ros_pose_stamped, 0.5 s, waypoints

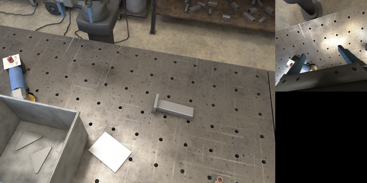R 403 101 1141, 0 0 -100, 0 100 0, 110. Camera 1091 511 1736, -54 -12 -83, -23 97 0
pose: {position: {x: 0.4032, y: 0.1013, z: 1.1413}, orientation: {x: 0.000, y: 1.000, z: 0.000, w: 0.000}}
gripper: {position: 0.1100}

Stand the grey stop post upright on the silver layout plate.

pose: {position: {x: 0.4206, y: 0.1406, z: 1.1388}, orientation: {x: 0.070, y: 0.998, z: 0.001, w: 0.005}}
gripper: {position: 0.0780}
